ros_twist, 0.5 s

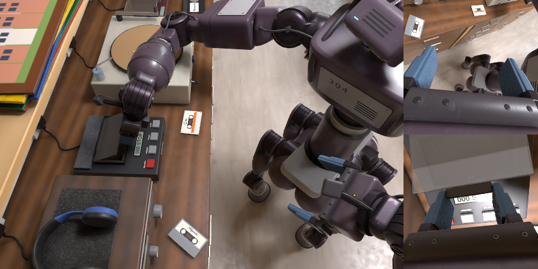R 659 -419 120, 25 -24 -94, -71 -70 -1, 60. L 554 90 379, -5 -81 -58, -94 -17 31, 94. Camera 853 118 892, -38 -41 -83, -73 68 0

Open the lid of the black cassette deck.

right_twist: {linear: {x: 0.057, y: -0.058, z: 0.072}, angular: {x: 0.00, y: 0.00, z: 0.00}}
right_gripper: {position: 0.055}
left_twist: {linear: {x: 0.000, y: 0.000, z: 0.000}, angular: {x: 0.00, y: 0.00, z: 0.00}}
left_gripper: {position: 0.094}
